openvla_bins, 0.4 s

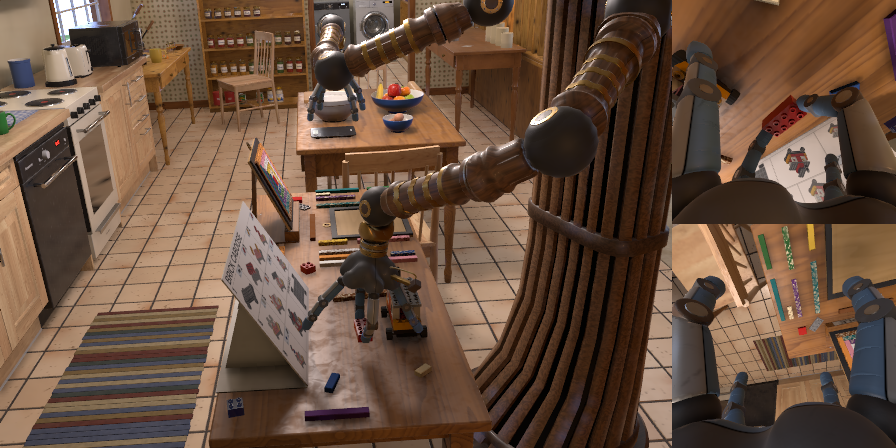R 4 -396 2262, 4 92 39, -83 25 -50, 195, tips 0 -110 179, 109 0 179, 0 109 179, -109 0 179. L 60 224 1413, -10 92 37, 12 38 -92, 57, tips 0 38 178, 124 0 174, 0 -39 177, -124 0 174. Base. Camera 1598, -4 -92 -39

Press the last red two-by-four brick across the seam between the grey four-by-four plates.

128 128 128 128 128 128 255 128 128 128 128 128 128 128 128 128 128 128 128 129 111 118 128 126 127 55 128 128 128 128 128 128 128 128 128 133 128 130 128 128 128
